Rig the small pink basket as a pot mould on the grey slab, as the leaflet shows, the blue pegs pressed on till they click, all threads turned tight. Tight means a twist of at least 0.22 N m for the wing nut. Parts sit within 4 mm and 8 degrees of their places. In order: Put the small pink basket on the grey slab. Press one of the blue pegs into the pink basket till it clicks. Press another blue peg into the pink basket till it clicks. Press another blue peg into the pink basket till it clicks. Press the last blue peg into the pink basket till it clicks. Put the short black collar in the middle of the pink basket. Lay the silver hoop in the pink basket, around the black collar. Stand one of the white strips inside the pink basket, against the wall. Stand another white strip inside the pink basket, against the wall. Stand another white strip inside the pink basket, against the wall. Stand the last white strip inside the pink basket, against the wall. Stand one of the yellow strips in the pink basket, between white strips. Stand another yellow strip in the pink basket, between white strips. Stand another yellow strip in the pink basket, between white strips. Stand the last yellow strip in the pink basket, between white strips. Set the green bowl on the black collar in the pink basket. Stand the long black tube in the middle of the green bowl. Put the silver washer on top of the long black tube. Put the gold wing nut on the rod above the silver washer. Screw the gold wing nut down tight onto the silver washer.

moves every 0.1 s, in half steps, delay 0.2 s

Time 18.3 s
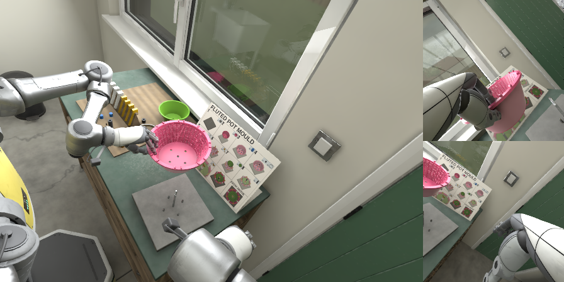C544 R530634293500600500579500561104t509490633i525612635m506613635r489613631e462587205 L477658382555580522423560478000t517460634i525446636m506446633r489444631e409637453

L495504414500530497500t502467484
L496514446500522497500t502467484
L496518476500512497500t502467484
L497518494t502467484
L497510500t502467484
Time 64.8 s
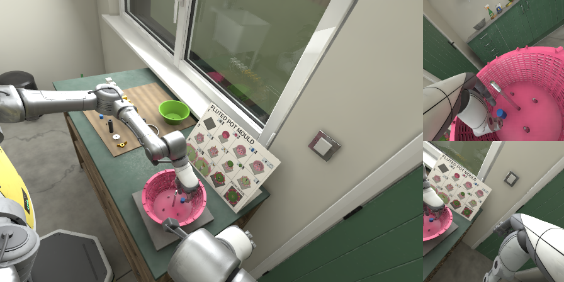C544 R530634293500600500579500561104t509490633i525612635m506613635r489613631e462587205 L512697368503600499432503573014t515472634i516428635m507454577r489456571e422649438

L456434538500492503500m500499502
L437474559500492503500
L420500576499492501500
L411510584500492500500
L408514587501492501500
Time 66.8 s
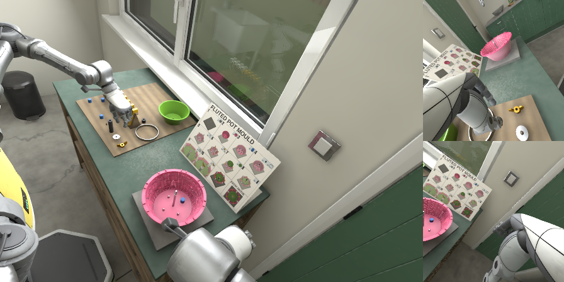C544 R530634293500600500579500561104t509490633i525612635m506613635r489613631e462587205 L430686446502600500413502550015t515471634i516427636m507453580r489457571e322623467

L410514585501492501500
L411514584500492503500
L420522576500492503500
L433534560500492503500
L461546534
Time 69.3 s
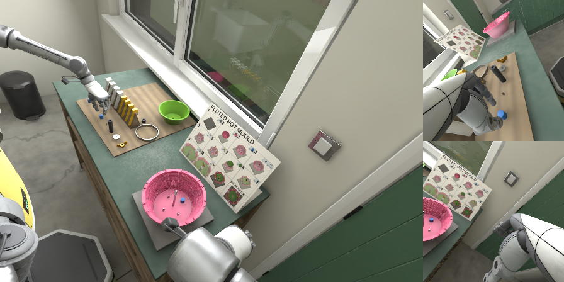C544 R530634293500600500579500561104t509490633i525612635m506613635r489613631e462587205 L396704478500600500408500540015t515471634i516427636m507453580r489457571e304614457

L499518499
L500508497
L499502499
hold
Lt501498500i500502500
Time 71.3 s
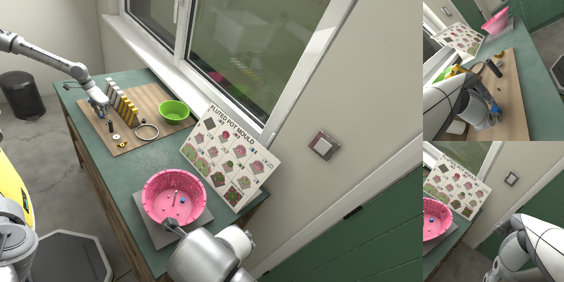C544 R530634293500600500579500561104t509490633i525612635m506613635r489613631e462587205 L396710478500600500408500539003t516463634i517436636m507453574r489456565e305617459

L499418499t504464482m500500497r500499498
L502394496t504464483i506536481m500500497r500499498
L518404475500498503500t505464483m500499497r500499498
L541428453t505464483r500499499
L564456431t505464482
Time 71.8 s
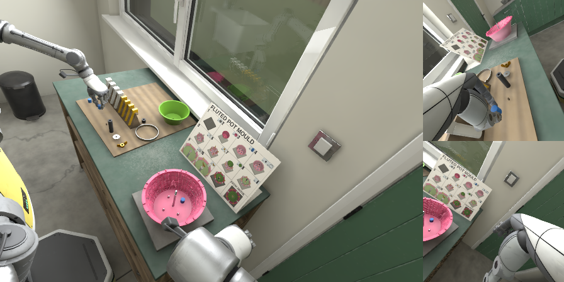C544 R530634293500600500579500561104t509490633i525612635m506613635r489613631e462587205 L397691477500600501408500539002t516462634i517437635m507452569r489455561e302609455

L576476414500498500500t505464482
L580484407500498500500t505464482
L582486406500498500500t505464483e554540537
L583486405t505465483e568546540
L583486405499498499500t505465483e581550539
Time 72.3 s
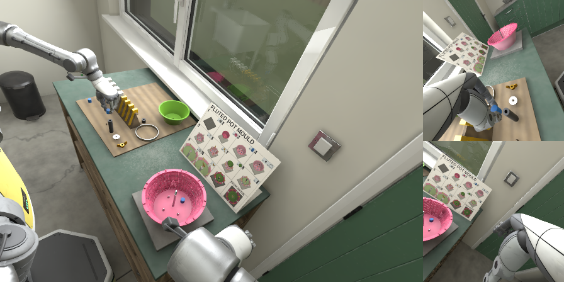C544 R530634293500600500579500561104t509490633i525612635m506613635r489613631e462587205 L416682456498600501407498537002t517462634i517436636m507452568r489454561e308612459

L581486405t505464483
L579484406500498500500t505464483
L580486408t505464483
L582486406500498500500t505465483
L582486406t505465483
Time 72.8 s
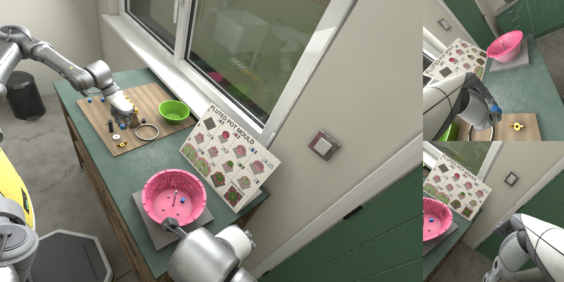C544 R530634293500600500579500561104t509490633i525612635m506613635r489613631e462587205 L439679430497600501407496536002t517462634i518436636m507452568r489454561e331625469

L582486406501498499500t505465483
L582484406501498499500t505464483
L580484408500498500500t505465483
L579486409499498499500t505465483e630506463
L580486408499498499500t505465483
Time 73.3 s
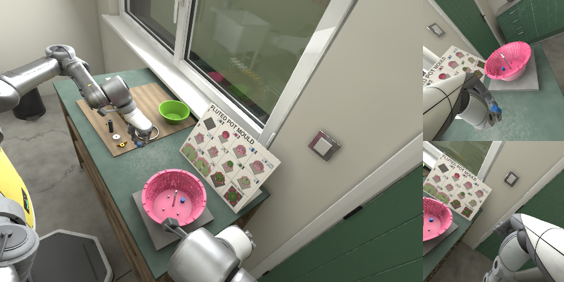C544 R530634293500600500579500561104t509490633i525612635m506613635r489613631e462587205 L462675405496600502406495534002t517462634i518436636m507452568r489454561e370636470

L580486408500498500500t505465483
L580486407501498499500t505465483
L579486409t505465483
L579484409499498499500t505465483
L579486412499498499500t505465483
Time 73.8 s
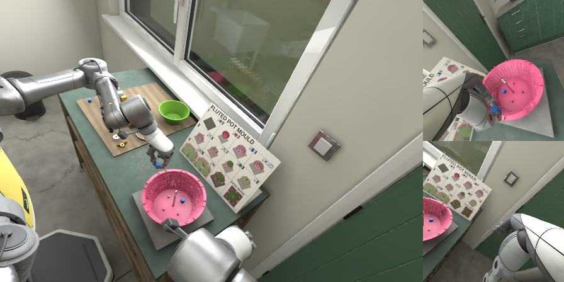C544 R530634293500600500579500561104t509490633i525612635m506613635r489613631e462587205 L485672379494600502405494532002t517462634i518436636m507452568r489454561e405635456

L577490413501498499500t505465483
L569504424t505465483
L554524438499498499500t505465483
L531562466499498499500t505465483e525536460
L510592490t505465483e503554486
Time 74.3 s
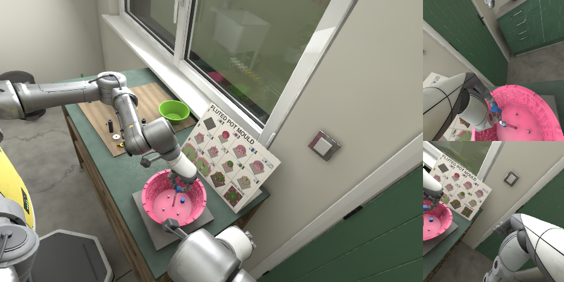C544 R530634293500600500579500561104t509490633i525612635m506613635r489613631e462587205 L506671355493600502405493530002t517462634i518436636m507452568r489454561e429633433

L500600503499498499500t505465483
L497590506t505465483
L497572503t505465483
L497556503t505465483
L497536503t505465483
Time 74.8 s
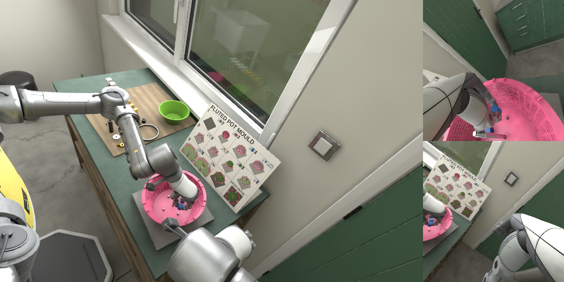C544 R530634293500600500579500561104t509490633i525612635m506613635r489613631e462587205 L509694352493600502405492529002t517462634i518436636m507452568r489454561e431645427

L497522503t505465483
Lt505465483
L497500500t505465483
Lt505465483
Lt505465483
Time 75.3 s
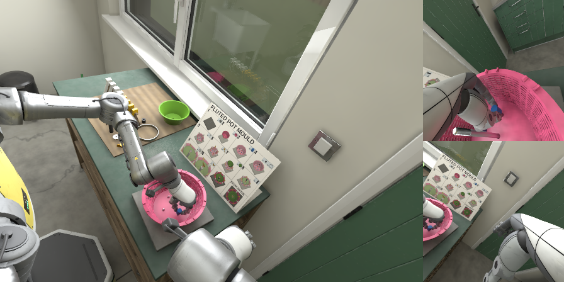C544 R530634293500600500579500561104t509490633i525612635m506613635r489613631e462587205 L509701352493600502405493529002t517462634i518436636m507452568r489454561e430652427

Lt505465483
Lt505465483
L497498503t505465483
Lt505465483
L496498501t505465483
Lt505465483
Lt505465483
Lt505465483
L496500501500500492500t505465483
L493502501502500479500t505465483
L490502501502500479500t505465483
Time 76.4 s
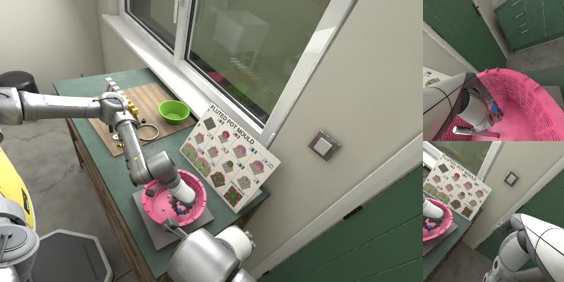C544 R530634293500600500579500561104t509490633i525612635m506613635r489613631e462587205 L509701353493600502405493529002t517462634i518436636m507452568r489454561e430652427

L492502500t505465483
L496506498500500497500t505465483
L499512499t505465483
L497516500t505465483
L496516501t505465483
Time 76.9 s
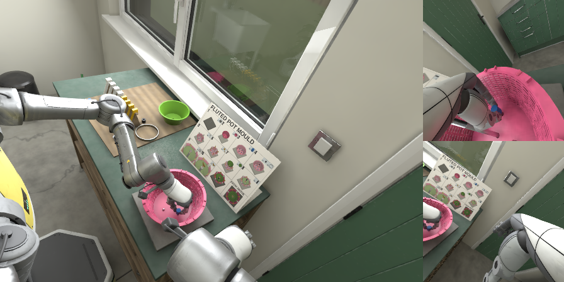C544 R530634293500600500579500561104t509490633i525612635m506613635r489613631e462587205 L509703353505600503404504529002t517462634i518436636m507452568r489454561e427657429

L496518501t505465483
L496518501t505465483e500506497
L496518501t505465483e501500499
Lt505465483e500504497
L496508501t505466483i507537480
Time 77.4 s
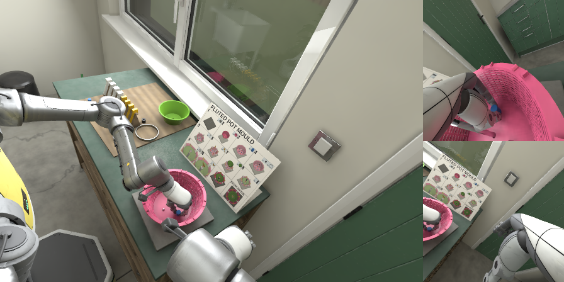C544 R530634293500600500579500561104t509490633i525612635m506613635r489613631e462587205 L509706353506600503404505529002t517462634i517436636m507452568r489454561e426659429

L494498500t505465483
L497496500t505466483
Lt505466483
Lt505465483
Lt505465483
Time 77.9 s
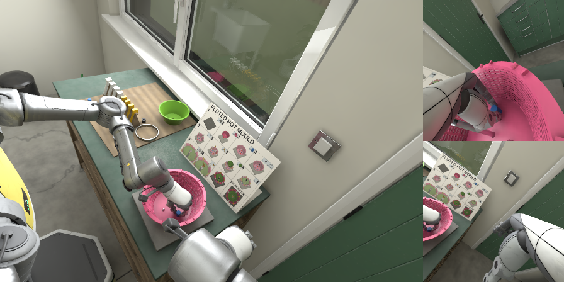C544 R530634293500600500579500561104t509490633i525612635m506613635r489613631e462587205 L509707353505600503404504529002t517462634i517436636m507452568r489454561e426659429

Lt505465483
Lt502482493i503520492
Lt500500499i500501500
Lt500501500i500499500
hold
L496498501t500499500i500500499
Lt500500499i500500499
Lt499505500i500496500m500500501
Lt499508500i500494500m500499504r500502505
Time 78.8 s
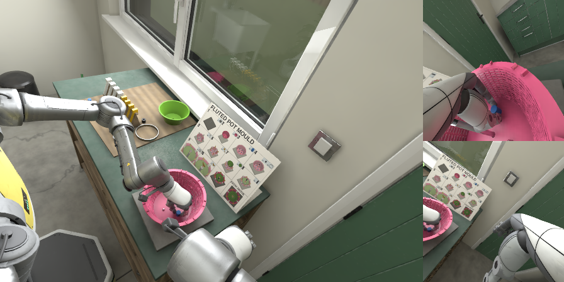C544 R530634293500600500579500561104t509490633i525612635m506613635r489613631e462587205 L509707353505600503404504529006t516464634i517433636m507452568r489454561e426659429

Lt499506501m500500505r500503507
Lt500502501i500499500m500501508r500503507
L497486500i499501500r500501506
L497468500t500499500m500500504
L497438500m500500502
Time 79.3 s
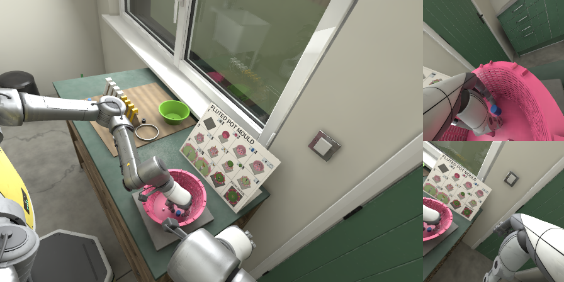C544 R530634293500600500579500561104t509490633i525612635m506613635r489613631e462587205 L509707353505600503404504529015t515471634i517427636m507452573r489457567e426659429

L497406500i500501500m500500502
L497386500
L497378500500498500500m499500502e518418502
L491388508500496500500e510422507
L475408523501496501500e495440518
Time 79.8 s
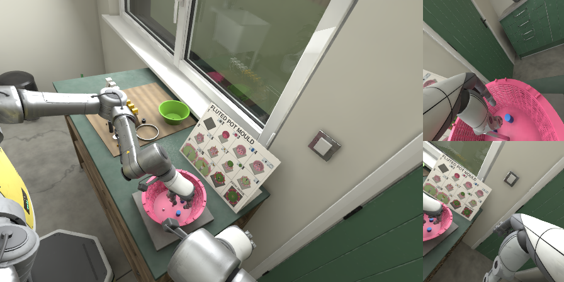C544 R530634293500600500579500561104t509490633i525612635m506613635r489613631e462587205 L509687353505600503404504529013t515470634i516428636m507453578r489457571e429647431

L458440545500494503500m500500501e475466537
L442476566499494501500e452490559
L430502580499494501500e436508569
L421514585500494503500e423514573
L417518590500494503500e413518571
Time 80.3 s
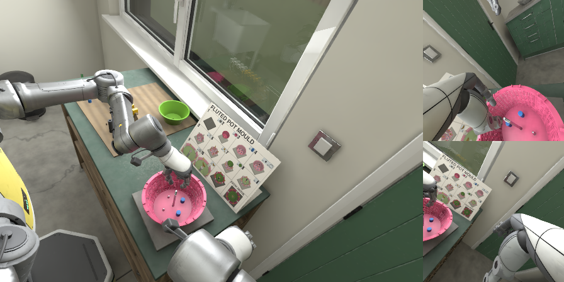C544 R530634293500600500579500561104t509490633i525612635m506613635r489613631e462587205 L501667362505600503403504524013t515470634i516429636m507453580r489457571e424634440

L415520591500494503500e402516571
L417520592500494503500e398510564
L418520591500494503500e388510559
L418520591500494503500t500501500e381508552
L417520592500492503500e374498545
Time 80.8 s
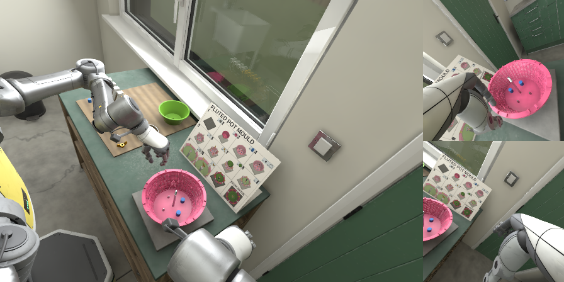C544 R530634293500600500579500561104t509490633i525612635m506613635r489613631e462588205 L479672386504600502402504519013t515470634i516429636m507453580r489457571e398638459

L415522591500494503500
L415520591500494503500
L426518579500494503500
L446512556
L462508541500498500500e441546495
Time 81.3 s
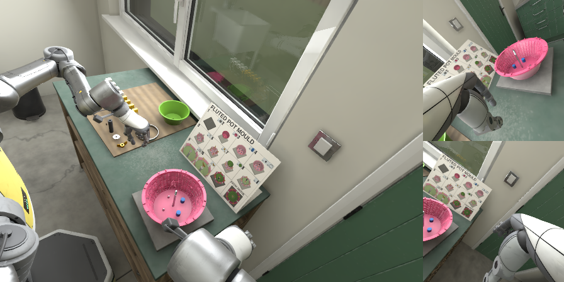C544 R530634293500600500579500561104t509490633i525612635m506613635r489613631e462587205 L457677411503600502401503513014t515471634i516429636m507453580r489457571e363638471

L468506539500496500500e460626480
L463510540i500499500e471648467
L446514559500496503500e444614464
L427518577500494503500e403546473
L417520587501492501500e379490480
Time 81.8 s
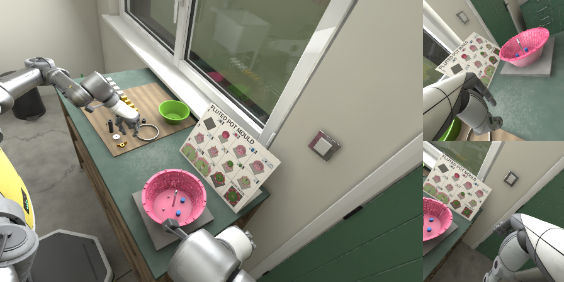C544 R530634293500600500579500561104t509490633i525612635m506613635r489613631e462587205 L445679423503600502401503510014t515471634i516428636m507453580r489457571e345657468

L415518591501492501500e378464478
L417518592500494503500
L420518590500494503500
L420518590501492501500
L420518590501492501500e420454465
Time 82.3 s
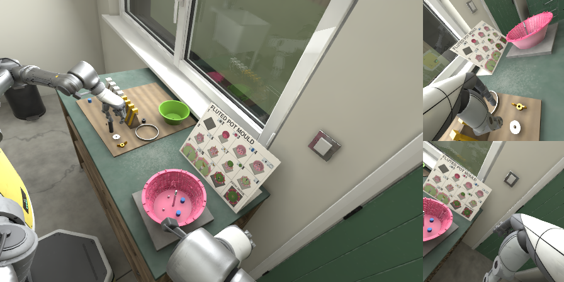C544 R529634293500600500579500561104t509490633i525612635m506613635r489613631e462587205 L424684447502600501400502504014t515471634i517428636m507453580r489457571e313656460

L418518588500494503500e432464466
L418518588500494503500e444476467
L418518588501494501500e453492468
L417518590501494501500
L418518588500492503500
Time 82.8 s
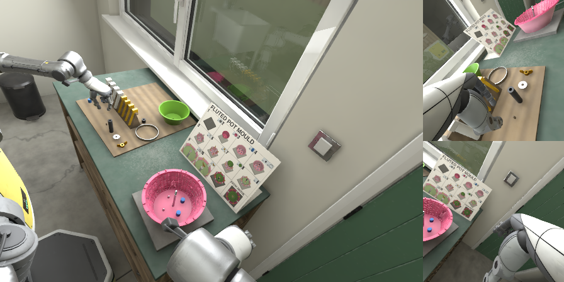C544 R530634293500600500579500561104t509490633i525612635m506613635r489613631e462587205 L402690471501600501400501498014t515471634i517428636m507453580r489457571e292645451

L420518590500492503500
L421518585500494503500
L426518581500494503500
L442522563500494503500
L463530540
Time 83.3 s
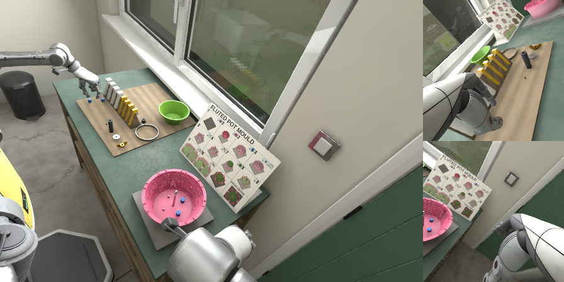C544 R530634293500600500579500561104t509490633i525612635m506613635r489613631e462587205 L380695496501600500400501492014t515471634i517428636m507453580r489457571e284646444

L483528516
L494520503
L499508499
hold
hold
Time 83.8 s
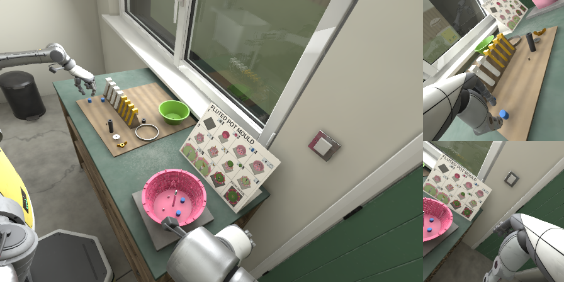C544 R530634293500600500579500561104t509490633i525612635m506613635r489613631e462587205 L371701506500600500401500489014t515471634i517428636m507453580r489457571e285650444

hold
hold
L500500497
L502500496
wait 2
L500510497
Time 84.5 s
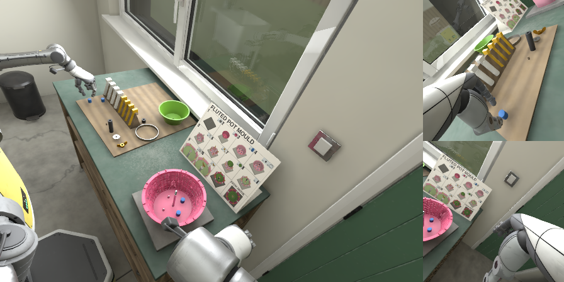C544 R530634293500600500579500561104t509490633i525612635m506613635r489613631e462587205 L371702506500600500401500489014t515471634i517428636m507453580r489457571e285650444

L503524497500498500500
L503530497
L500530497500500500500i500501500
L499524499
L499514499
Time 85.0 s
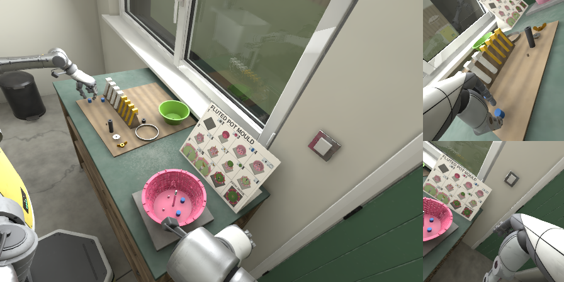C544 R530634293500600500579500561104t509490633i525612635m506613635r489613631e462587205 L372707506500600500401500489014t515471634i517428636m507453580r489457571e285652444

hold
L500500497
Lt500498500i499503500
L499498499t501495500i500506500
Li500506500
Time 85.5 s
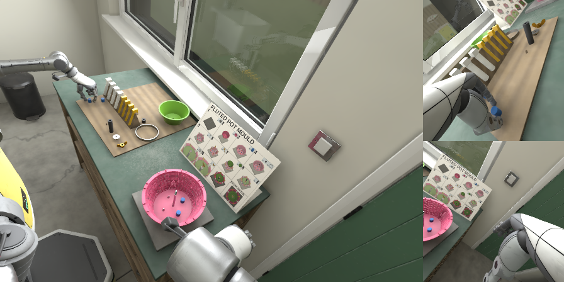C544 R530634293500600500579500561104t509490633i525612635m506613635r489613631e462587205 L372711506500600500401500489014t515471634i517428636m507453580r489457571e286655444

Lt501496500i501507500
Lt501496500i501507500
Lt500499500i500503499
Lt501494498i501506497m500500499
Lt501489497i502510496m500500496r500500497
